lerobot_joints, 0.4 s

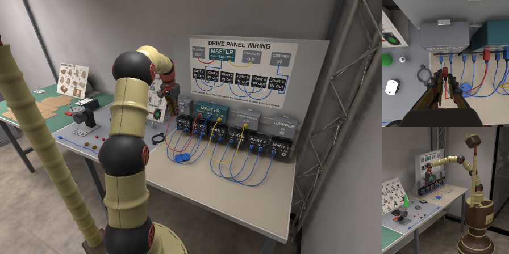R joints -38 21 14 73 -4 61 25, 599 417 214, 18 5 -98, 26 -97 -1, 13. Torso joints 104. Base. Camera -60 -323 736, 62 58 -54, 67 -74 -3
{"j1.pos": -37.7, "j2.pos": 21.3, "j3.pos": 14.0, "j4.pos": 73.2, "j5.pos": -4.4, "j6.pos": 61.0, "j7.pos": 24.7, "grip.pos": 10, "t1.pos": 104.4, "forward.pos": 0.0, "left.pos": 0.0, "turn_left.pos": 0.0}

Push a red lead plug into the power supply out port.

{"j1.pos": -37.1, "j2.pos": 23.3, "j3.pos": 13.9, "j4.pos": 71.5, "j5.pos": -4.6, "j6.pos": 60.5, "j7.pos": 24.6, "grip.pos": 0, "t1.pos": 104.4, "forward.pos": -0.1, "left.pos": 0.0, "turn_left.pos": 0.0}
